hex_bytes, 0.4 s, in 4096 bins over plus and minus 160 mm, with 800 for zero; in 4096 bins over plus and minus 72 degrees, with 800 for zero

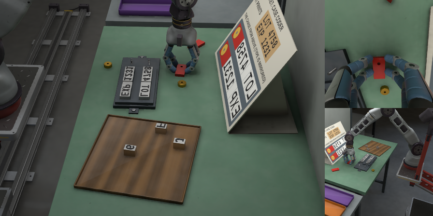R 56 912 1427, 1 100 1, 98 0 -18, 25, tips 18 -20 146, 18 21 146, -18 21 146, -18 -20 146. Camera 927, 0 60 80, 100 1 0

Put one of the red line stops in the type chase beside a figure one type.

7F779D5E7800800800EB880080E7FB8008008008007ED7FC800800800
